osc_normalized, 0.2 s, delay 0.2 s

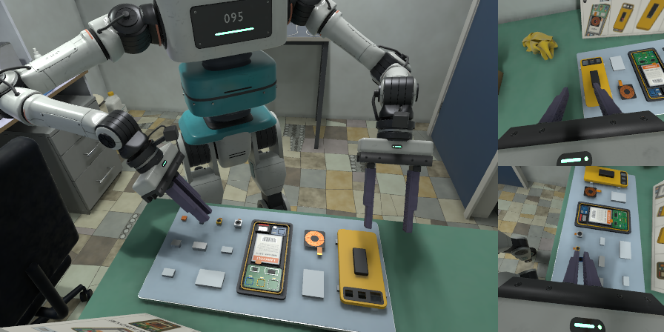R 422 -190 57, 28 47 -84, 86 -51 0, 11. L 627 140 92, 53 -31 -79, -51 -86 -1, 62. Base. Camera 931 -235 585, -74 24 -62, 34 94 -6

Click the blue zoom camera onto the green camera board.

[0.265, 0.076, 0.023, 0.000, 0.000, 0.000, 1.00, 0.000, 0.000, 0.000, 0.000, 0.000, 0.000, 0.03, 0.000, 0.000, 0.000]
